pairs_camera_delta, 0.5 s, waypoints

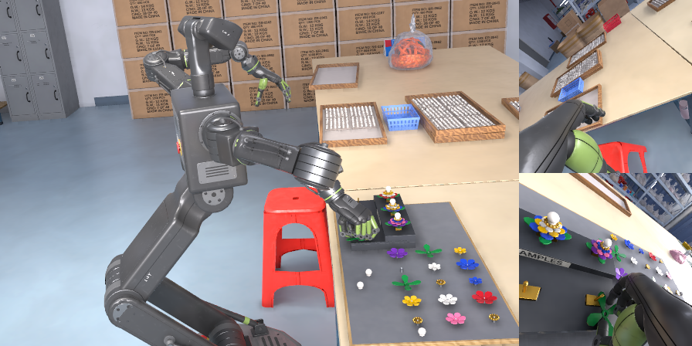R 269 183 1682, 9 93 35, 87 10 -49, 14, tips 17 26 106, 17 67 107, 6 43 74, -10 40 66, -21 39 60. L 49 -264 2284, 9 93 35, -97 16 -16, 96, tips 15 12 123, 21 -106 124, 4 -106 125, -13 -107 122, -28 -104 102. Base. Camera 815, -9 -93 -35

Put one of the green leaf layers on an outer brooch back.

R: position x=-1 y=+1 z=+0 rotation rx=-0.1 ry=-0.2 rz=+0.3 grip=-7 thumb thumb_x=+1 thumb_y=+4 thumb_z=+1 index index_x=+1 index_y=-6 index_z=+1 middle middle_x=+0 middle_y=+0 middle_z=+0 ring ring_x=+0 ring_y=+0 ring_z=+0 little little_x=+0 little_y=+0 little_z=+0 | L: position x=+1 y=+0 z=+0 rotation rx=+0.1 ry=+0.0 rz=+0.1 | base forward=+0 left=+0 turn_left=+0.0
